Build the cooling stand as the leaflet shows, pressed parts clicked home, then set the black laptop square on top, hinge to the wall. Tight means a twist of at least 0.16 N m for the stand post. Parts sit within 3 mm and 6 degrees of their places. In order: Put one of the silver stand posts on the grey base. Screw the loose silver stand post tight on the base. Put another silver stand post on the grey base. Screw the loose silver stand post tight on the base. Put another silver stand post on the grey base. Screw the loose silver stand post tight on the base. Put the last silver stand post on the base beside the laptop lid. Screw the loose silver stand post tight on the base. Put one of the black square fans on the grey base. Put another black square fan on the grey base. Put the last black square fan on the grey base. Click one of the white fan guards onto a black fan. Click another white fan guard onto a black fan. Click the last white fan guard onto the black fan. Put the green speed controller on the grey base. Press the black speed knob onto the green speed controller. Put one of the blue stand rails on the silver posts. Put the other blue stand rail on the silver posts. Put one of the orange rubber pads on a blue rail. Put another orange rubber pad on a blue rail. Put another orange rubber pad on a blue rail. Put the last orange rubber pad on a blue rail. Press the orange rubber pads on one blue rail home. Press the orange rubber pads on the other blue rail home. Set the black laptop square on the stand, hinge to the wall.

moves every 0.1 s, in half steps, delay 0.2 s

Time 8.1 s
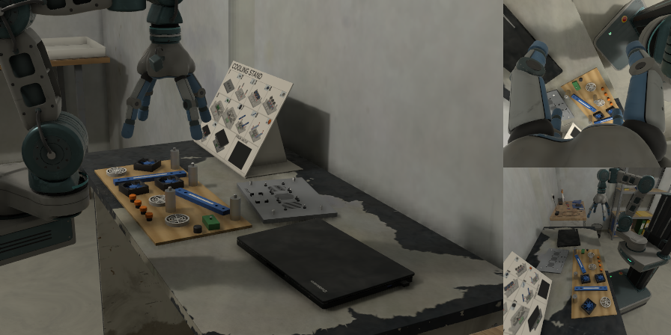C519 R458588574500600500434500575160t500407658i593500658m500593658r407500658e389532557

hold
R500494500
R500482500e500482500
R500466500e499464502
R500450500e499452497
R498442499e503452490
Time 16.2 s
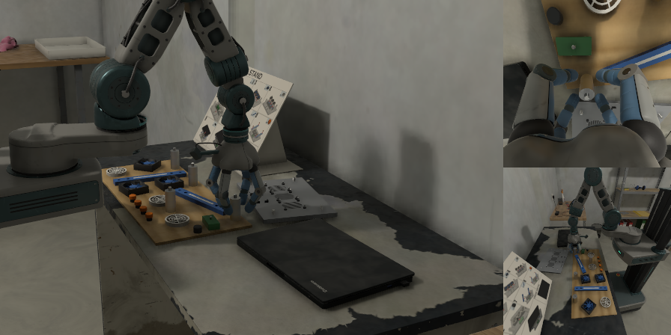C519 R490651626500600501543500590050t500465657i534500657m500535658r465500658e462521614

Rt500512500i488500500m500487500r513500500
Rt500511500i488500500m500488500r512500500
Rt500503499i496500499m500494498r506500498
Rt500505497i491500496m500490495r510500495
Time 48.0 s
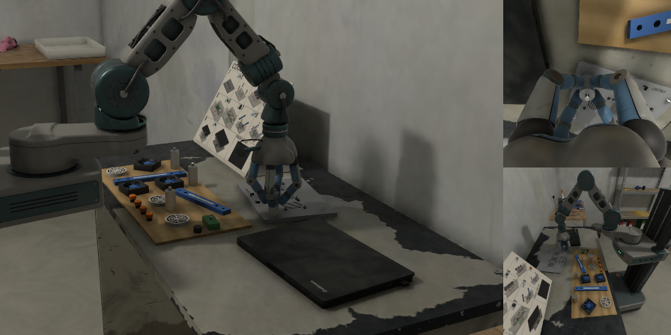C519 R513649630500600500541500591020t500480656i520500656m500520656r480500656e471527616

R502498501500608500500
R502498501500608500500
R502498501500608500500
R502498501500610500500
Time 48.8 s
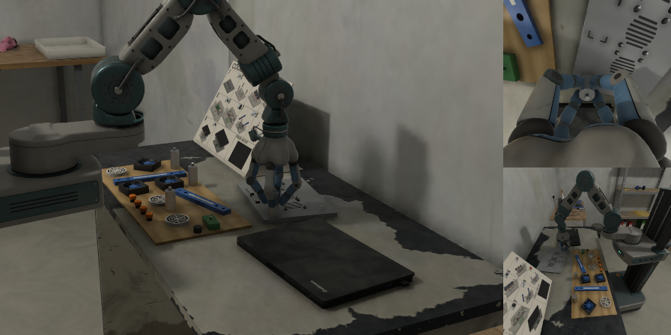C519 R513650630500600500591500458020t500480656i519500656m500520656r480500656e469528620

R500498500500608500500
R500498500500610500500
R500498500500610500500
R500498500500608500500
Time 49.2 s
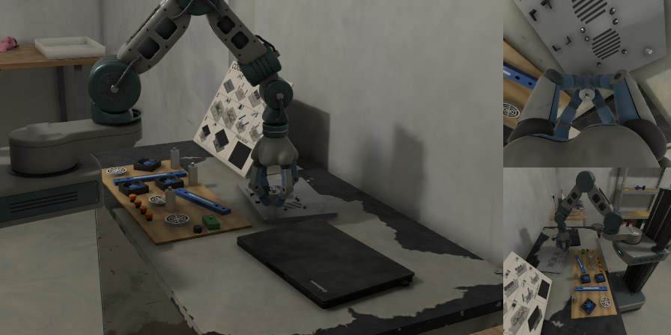C519 R513650630500600500535500406020t500480656i519500656m500520656r480500656e468528622

R500498500500608500500
R500498500500608500500
R500498500500608500500
R500498500500610500500
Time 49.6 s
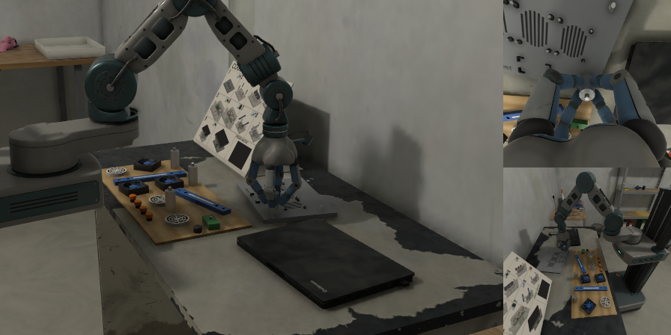C519 R513650630500600500458500409020t500480656i519500656m500520656r480500656e467529624

R500498500500610500500
R500498500498602499500
R500498500498564499500
R500498500500526500500
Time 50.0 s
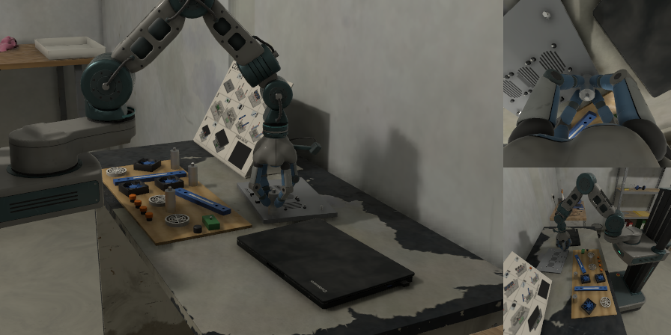C519 R513650630500600500407500464020t500480656i519500656m500520656r480500656e466530626

hold
Rt500505498i490500495m500490495r509500496
hold
hold
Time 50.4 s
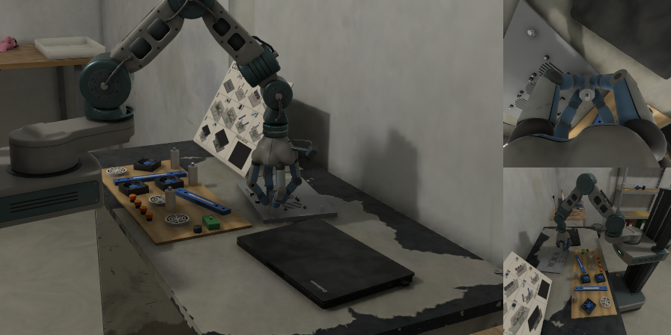C519 R513650630500600500403500475021t500480656i520500656m500520656r480500656e466530626

Rt500505498
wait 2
R500498500500494500500t500503499i495500498m500495498r505500498
R500498500500482500500t500501500i500500499m500501500r501500500
R500498500500446500500t500498500i502500500m500502500r498500500
R500498500500412500500t500496500i503500500m500503500r496500500
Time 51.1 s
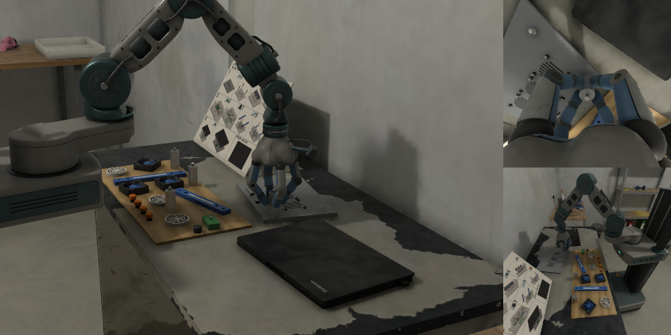C519 R513649630500600500405500469022t500479657i521500657m500521657r479500657e466530626

R500498500500394500500
R500500500500390500500t500498500i502500500m500502500
R500500500500390500500t500499500i503500500m500503500r498500500
R500500500500390500500t500498500
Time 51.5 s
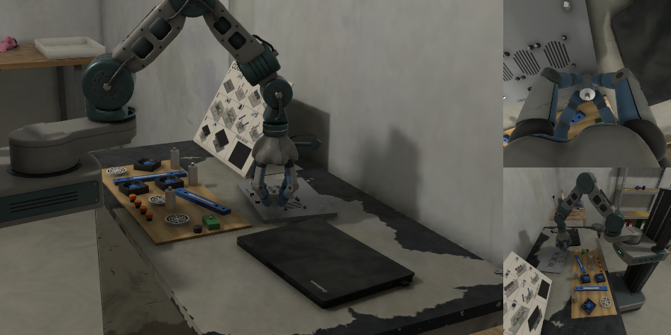C519 R513649630500600500447500415029t500476657i523500657m500524657r476500657e467529625

R500500500502390501500t500498501i503500501r498500501
R500500500502390501500t500498501m500501501
R501500498500390500500m500501501
R500498500500390500500r499500500
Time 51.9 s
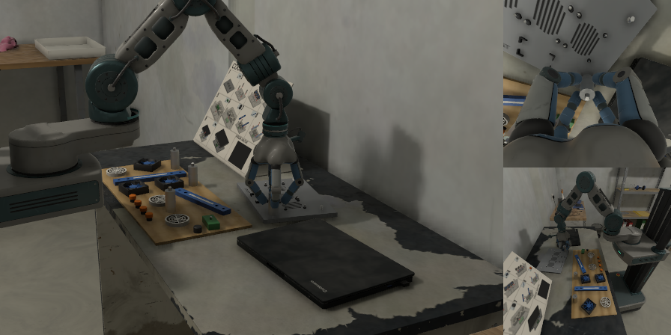C519 R513649630500600500523500403033t500474657i526500657m500526657r474500657e468528623

R500500500499390502500e509496486
R500500500499390502500
R500500500500390500500
R499498502500390500500
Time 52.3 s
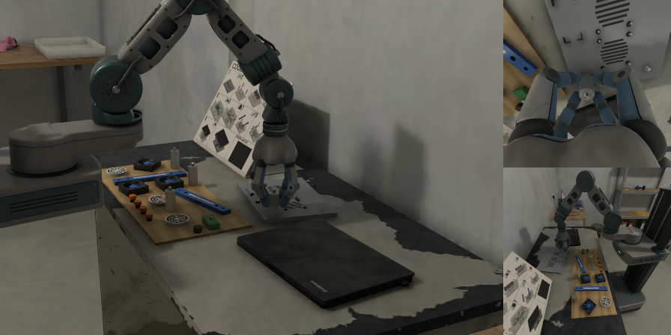C519 R513649630500600500586500449034t500473657i527500658m500527658r473500657e469528621

R500500500500390500500
R501500498500390500500
R500500500500390500500
R500498500500392500500
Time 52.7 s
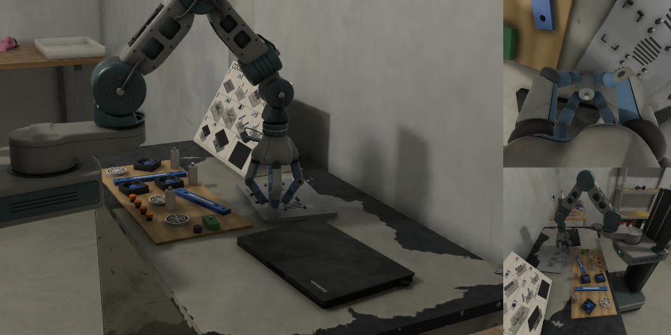C519 R513649630500600500597500526034t500473657i527500658m500527658r473500657e470527618

R500500500499392502500
R500500500499390502500
R500500500500390500500
R500498500500390500500
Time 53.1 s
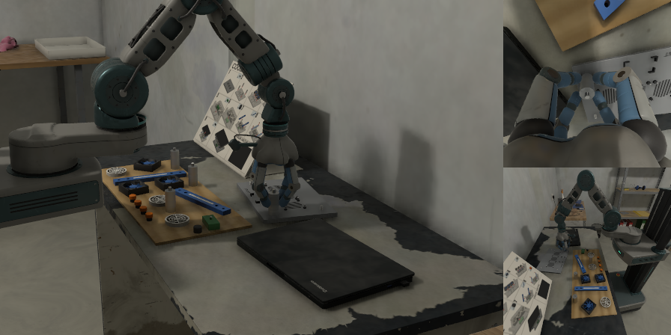C519 R513649630500600500550500587034t500473657i527500658m500527658r473500657e471527616

R500500500500390500500
R500500500500390500500
R500500500500390500500
R500498500500390500500
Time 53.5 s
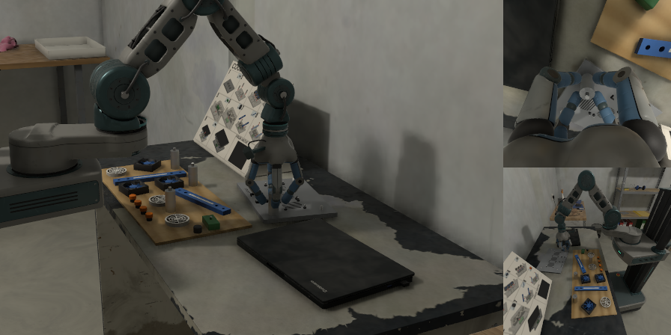C519 R513649630500600500472500596034t500473657i527500658m500527658r473500657e471527614

R500500500500390500500
R500500500499398502500
R500500500499434502500
hold
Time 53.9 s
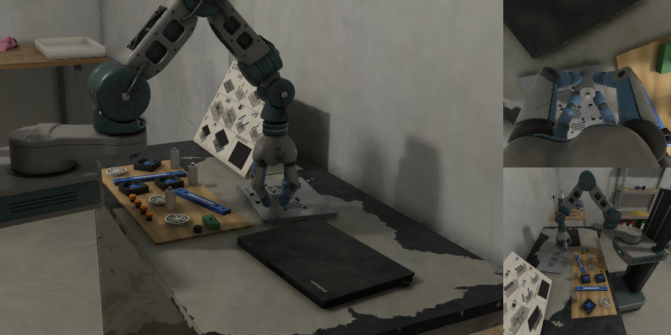C519 R513649630500600500413500549034t500473657i527500658m500527658r473500657e471528612

hold
hold
R500500500501506498500t500511500i489500500m500489500r511500500
R500500500501518498500t500503499i495500498m500494498r504500499
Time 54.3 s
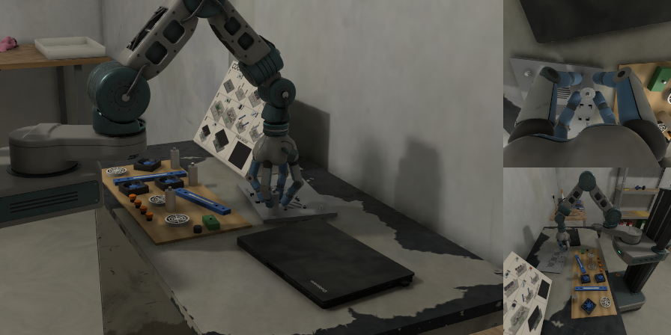C519 R513649630500600500408500539034t500473657i527500658m500527658r473500657e471528612

R500500500500552500500t500504500i496500500m500495500r503500500
R500500500500584500500m500499499r505500500
R500500500500602500500t500499500i500500501r504500500
R500500500500606500500t500499500r504500501
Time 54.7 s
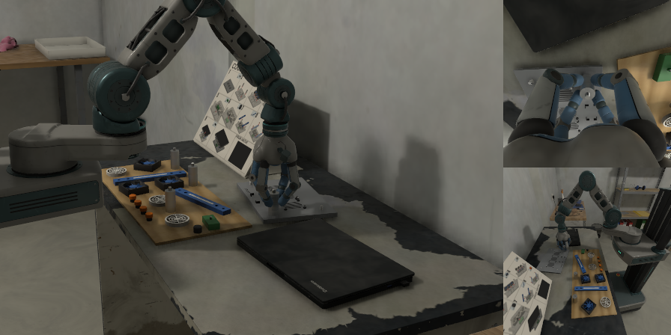C519 R513649630500600500427500568024t500479658i522500658m500522658r479500657e471528613

R500500500500606500500t500504498i493500497m500494498r504500498
R499500497500604500500t500509496i486500493m500488494r511500494
R500500500500604500500t500513494i481500490m500482491r517500490
R500500500500606500500i481500491m500482491r518500490
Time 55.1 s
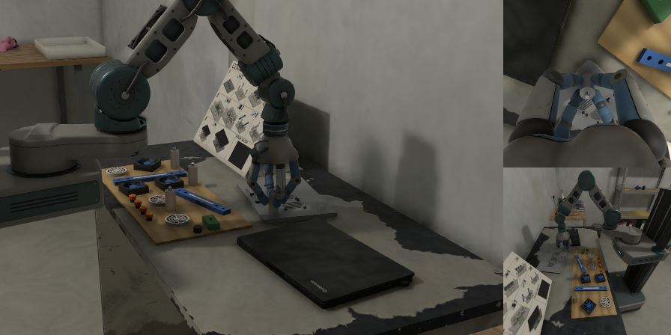C519 R513649630500600500493500600021t500479657i521500658m500520657r481500658e471527615

R500498500500606500500i482500491
R500498500500602500500r517500491
R500498500500588500500
R500498500500570500500
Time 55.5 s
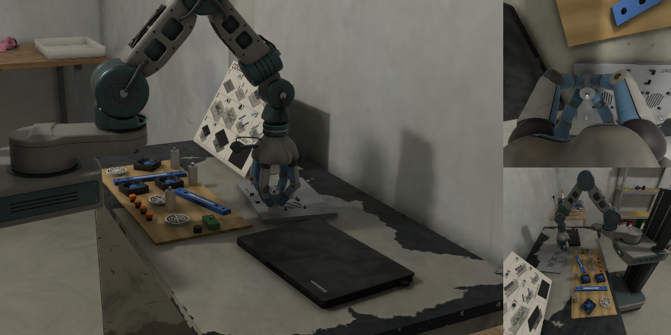C519 R513649630500600500564500577020t500480657i520500657m500519657r481500657e471527617

R499498502500560500500
R499498502500558500500
R499498502500560500500
R499498502500560500500
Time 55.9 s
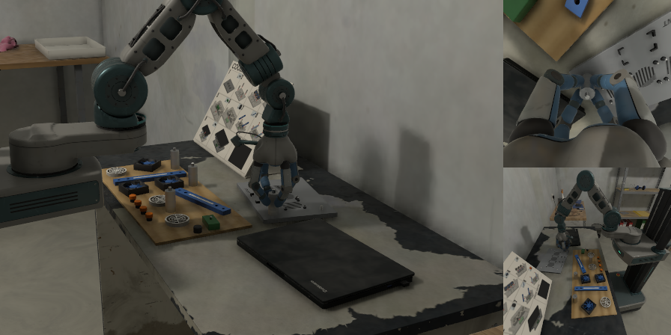C519 R513649630500600500592500539020t500480657i520500657m500519657r481500657e470527618

R499498502500558500500
R499498502500558500500
R499498502501560498500
R499498502501556498500
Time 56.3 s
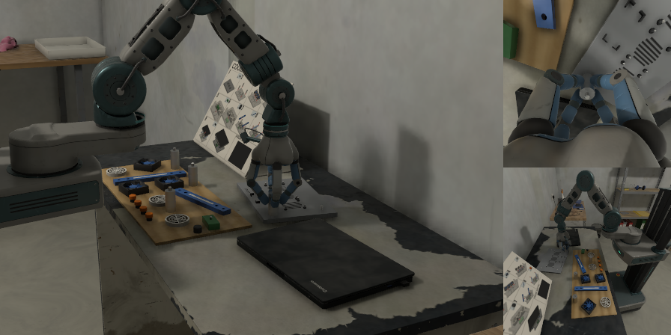C519 R513649630500600500600500497020t500480657i520500657m500519657r481500657e470527619

R499498502500542500500
R501498503500528500500
R501498503500522500500
R501498503500520500500
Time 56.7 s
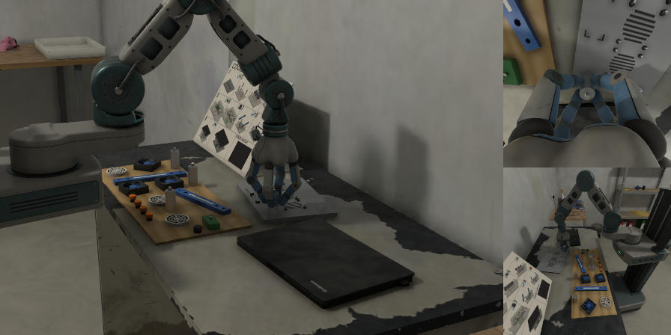C519 R513649630500600500594500465020t500480656i520500657m500519657r481500657e469527620

R501498503500518500500
R501498503500518500500
R501498503500518500500
R501498503501518498500
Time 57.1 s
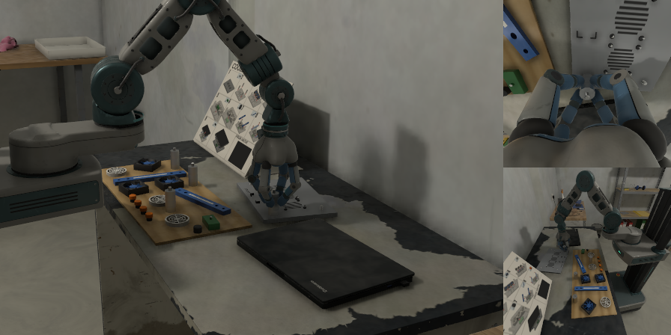C519 R513649630500600500588500452020t500480657i520500657m500519657r481500657e469528620

R501498503501518498500
R501498503500520500500m499483491
R501498503500520500500m499483491
R501498503500518500500m499483491
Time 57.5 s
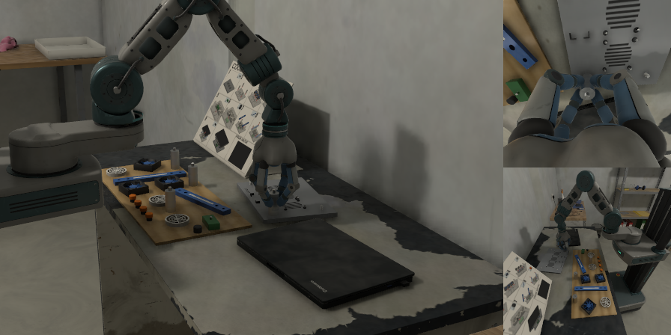C519 R513649630500600500580500440020t500480656i520500657m500519657r481500657e469528621

R501498503500518500500m499483491
R501498503500518500500m498483491
R501498503501518498500m498483491
R501498503501518498500i483500492m498483491
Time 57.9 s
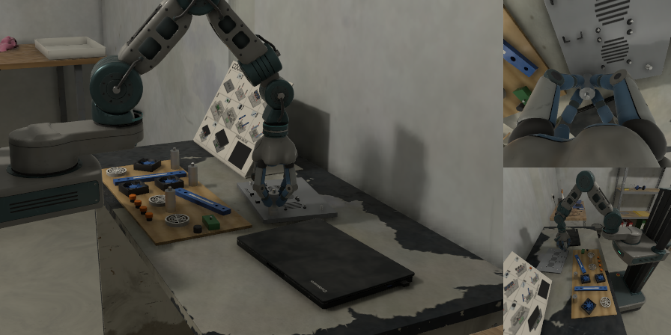C519 R513649630500600500571500429020t500480656i520500657m500519657r481500657e469528621

R501498503500520500500m498482491
R501498503500522500500m498482491r516500491
R501498503500534500500m498482491
R501498503500548500500m498482491
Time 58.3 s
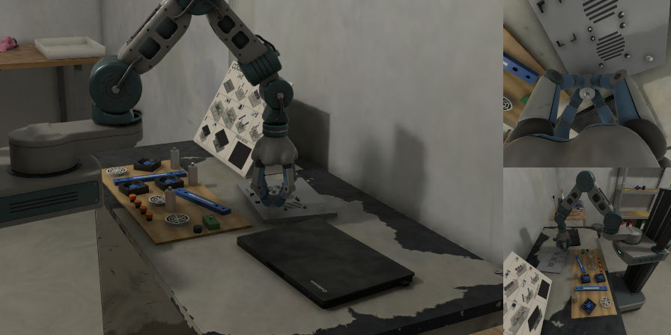C519 R513649630500600500559500419020t500480656i520500657m500519657r481500657e469528622

R501498503500558500500m498482491
R501498503501560498500m498482491
R502498501501560498500m498482491
R502498501500558500500m498482491
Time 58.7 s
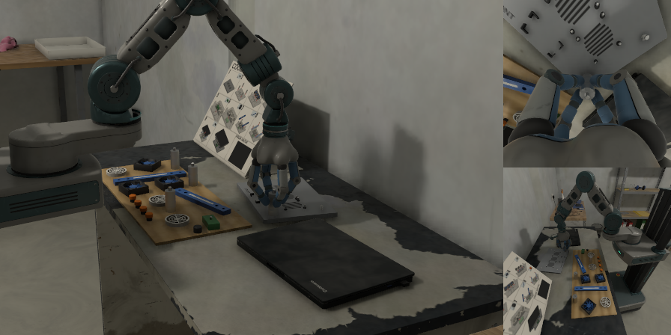C519 R513649630500600500524500403020t500480656i520500657m500519657r481500657e468528623

R502498501500558500500m498482491
R502498501500558500500m498482491
R500500500500480500500m498482491
Rm498482491
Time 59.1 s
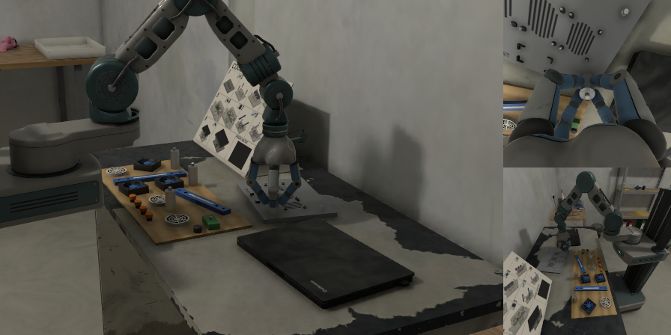C519 R513649630500600500483500401020t500480656i520500657m500519657r481500657e468529623

Rm497482491
R500500500500500500500m497482491
Rm497482491
Rt500506497i490500496m498490495r509500496
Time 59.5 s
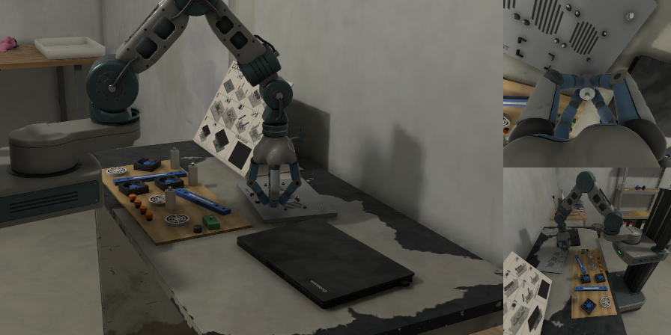C519 R513649630500600500501500400020t500480656i520500657m500519657r481500657e468528623

Rt500501500i499500500m500499500r501500500
Rt500498500i502500500m500502500r498500500
Rt500496500i504500500m500504500r496500500
Rt500490500i510500500m500510500r490500500
Rt500486501i513500500m500515500r486500500
Rt500491501i510500500m500511500r489500500
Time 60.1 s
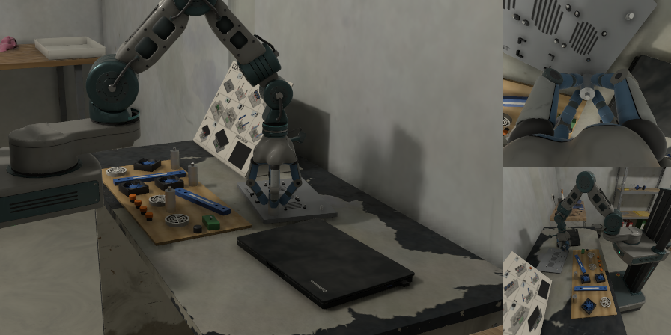C519 R513649630500600500501500400030t500475657i525500658m500524657r476500657e468528623

Rm500506500
hold
hold
hold
hold
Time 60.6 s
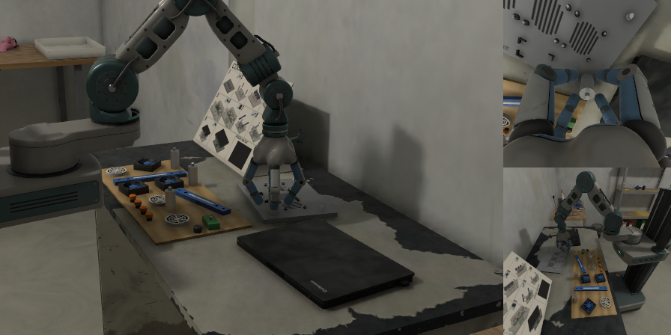C519 R513649630500600500501500400049t500466658i535500658m500534657r466500657e468528623

R500490500
R500468500
R489446503500486500500
R462434507500460500500
R435444513500432500500
R415470517499412502500
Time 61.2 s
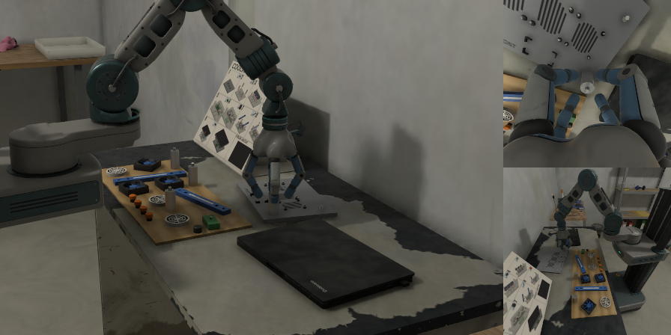C519 R511642630500600500508500400049t500466658i535500658m500534657r466500657e460522622

R406492518499400502500
R401500519499396502500
R404500517499400502500
R410500517499408502500
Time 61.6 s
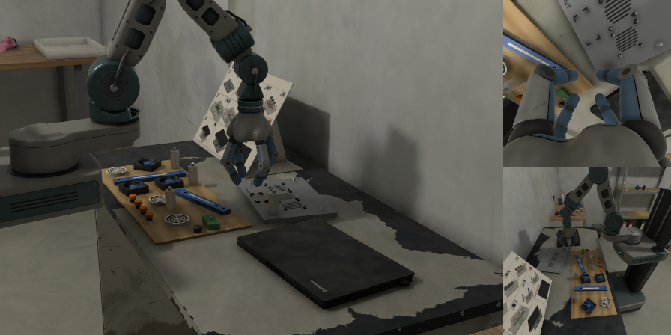C519 R493636634500600500567500425049t500466658i535500658m500534657r466500657e446515623

R422500515501416503500e447486502
R439500512501436503500e448494523
R455500509499454502500e455498536
R464500507499464502500e459500535
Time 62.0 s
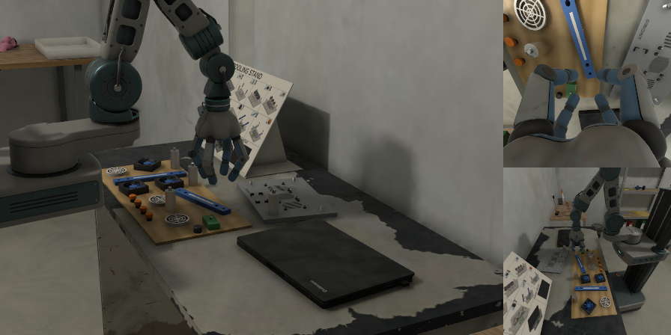C519 R476636637500600500598500480049t500466658i535500658m500534657r466500657e435512624

R469500505500466500500e464500528
R469500505500466500500e465500524
R466500508498466499500e464500522
R448500511498446499500e445500526
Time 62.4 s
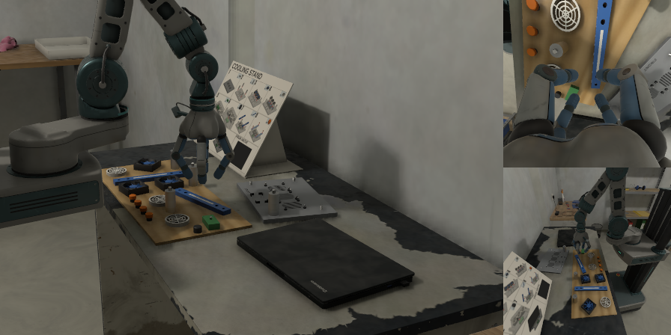C519 R468636638500600501600500507049t500466658i535500658m500534657r466500657e426512630

R426500514500422500500e422500532
R420498514500418500500e420500527
R431498511498430499500e432500516
R454500506497450501500e453500510
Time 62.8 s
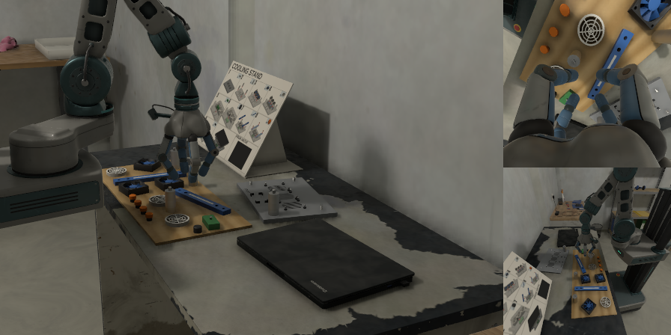C519 R456636641500600501587499550049t500466658i535500658m500534657r466500657e413512635

R471500505497468501500e471502505
R486500504499484502500e487502502
hold
R501500498500500500500
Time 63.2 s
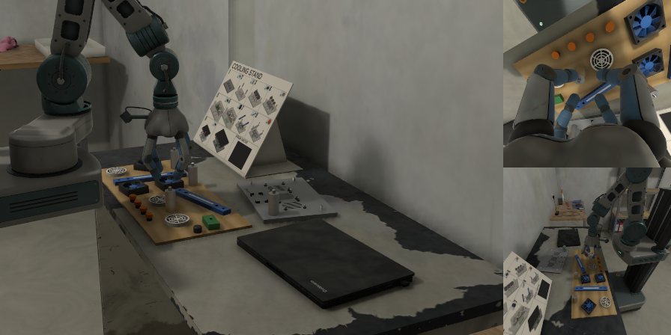C519 R447636642500600500566500575049t500466658i535500658m500534657r466500657e405512637

hold
hold
hold
hold
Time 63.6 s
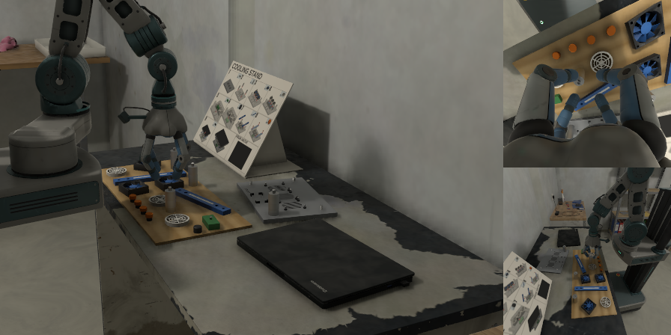C519 R447636642500600500566500576049t500466658i535500658m500534657r466500657e405512637

R504500495500486500500
R508500488500470500500
R510500482500458500500e501506498
R511500478500452500500e499510497
R507500483500460500500e501506496
